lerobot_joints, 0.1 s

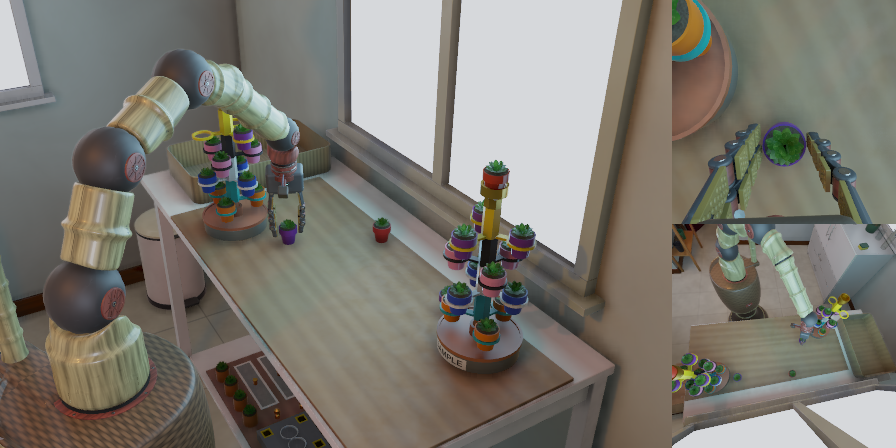R joints -12 29 31 70 6 42 -34, 719 171 60, 11 10 -99, 66 -75 0, 53. Torso joints 176. Base. Camera -464 -925 992, 68 54 -50, 61 -79 -2
{"j1.pos": -12.2, "j2.pos": 29.4, "j3.pos": 31.5, "j4.pos": 69.5, "j5.pos": 6.4, "j6.pos": 41.9, "j7.pos": -33.7, "grip.pos": 40, "t1.pos": 175.6, "forward.pos": 0.0, "left.pos": 0.0, "turn_left.pos": 0.0}

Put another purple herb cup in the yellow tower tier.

{"j1.pos": -12.2, "j2.pos": 29.4, "j3.pos": 31.5, "j4.pos": 69.5, "j5.pos": 6.4, "j6.pos": 42.0, "j7.pos": -33.7, "grip.pos": 34, "t1.pos": 175.6, "forward.pos": -0.1, "left.pos": 0.0, "turn_left.pos": 0.0}
